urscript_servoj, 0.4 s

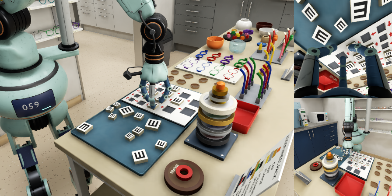R joints -41 37 101 -8 37 -88, 366 338 61, 0 0 -100, -71 71 0, 34, tips 0 -26 146, 21 13 146, -22 13 146. Torso joints 275. Base. Camera 905 -59 485, -70 48 -52, 57 82 -2
servoj([-0.7124, 0.6440, 1.7573, -0.1452, 0.6439, -1.5342])
rq_move(194)
set_thumb([0.000, -0.026, 0.146])
set_index([0.021, 0.013, 0.146])
set_middle([-0.022, 0.013, 0.146])
set_torso([0.275])
set_base([0.000, 0.000, 0.0000])

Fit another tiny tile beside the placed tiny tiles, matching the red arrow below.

servoj([-0.4928, 0.6059, 1.8253, -0.1172, 0.5982, -1.5042])
rq_move(189)
set_index([0.022, 0.014, 0.146])
set_middle([-0.023, 0.014, 0.146])
